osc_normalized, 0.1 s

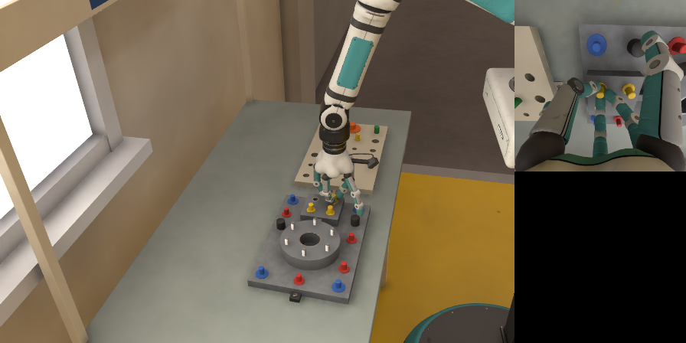R 519 9 63, 0 0 -100, 86 50 0, 11, tips 0 -13 146, 89 -29 145, 8 11 147, -8 12 147, -89 -29 145. Base. Camera 438 1168 942, 20 -80 -56, -98 -19 -8

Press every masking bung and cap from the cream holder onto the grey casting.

[-0.004, -0.027, 0.054, -0.001, 0.000, -0.007, 0.85, 0.000, -0.009, -0.003, 0.000, 0.000, 0.000, 0.013, 0.012, -0.002, -0.011, 0.011, -0.002, 0.000, 0.000, 0.000, 0.000, 0.000, 0.000]
